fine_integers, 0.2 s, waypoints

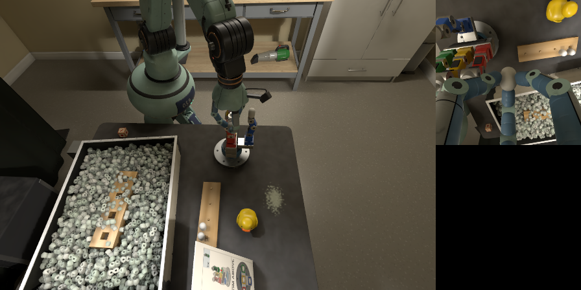R 431 -229 317, 1 -2 -100, -21 -98 2, 16, tips 0 -18 147, 15 9 146, -11 6 145. Base. Camera 640 -603 802, -34 49 -81, 86 51 -5
43088,-22920,31713,31012,-3224,216,1579,0,-1770,14677,1481,886,14648,-1099,643,14526,0,0,0

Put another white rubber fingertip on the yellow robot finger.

41937,-18881,34644,31074,-2985,97,109,100,-879,14284,489,-26,14047,-750,469,14340,3,4,0
